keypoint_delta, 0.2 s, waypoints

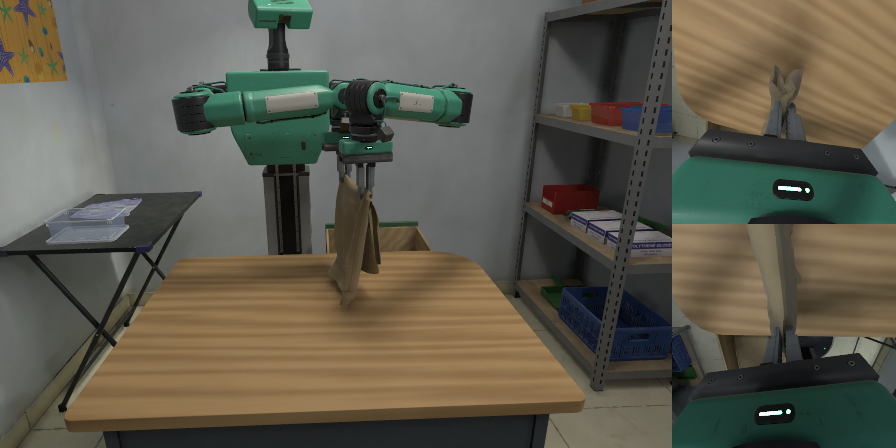R 18 275 1199, 1 100 -8, -97 -1 -22, 7. L 61 267 1004, 0 100 0, -98 0 -22, 7. Base. Camera 1347, -1 32 95, 100 2 0

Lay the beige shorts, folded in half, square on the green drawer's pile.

R500495507496500503506500501 L517495512505500500495500501 B500500500
